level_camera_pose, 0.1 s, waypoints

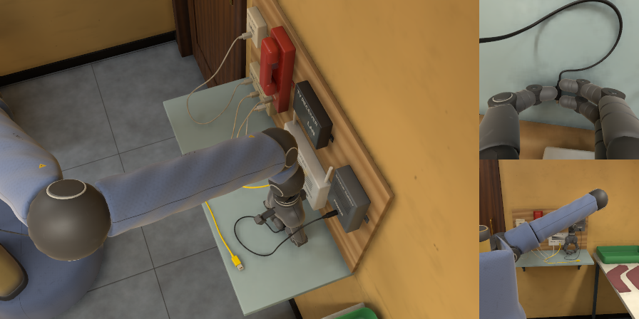R 119 1231 573, 8 100 5, -48 0 88, 3, tips 0 -15 159, 15 10 161, -15 11 160. Base. Camera 1238, 0 85 53, 100 0 0
R530808393508600505452500588003t500500500i500500500m500500500 B500500500

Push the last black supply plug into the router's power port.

R530808393508600505452500588000t500499500i500501500m500501500
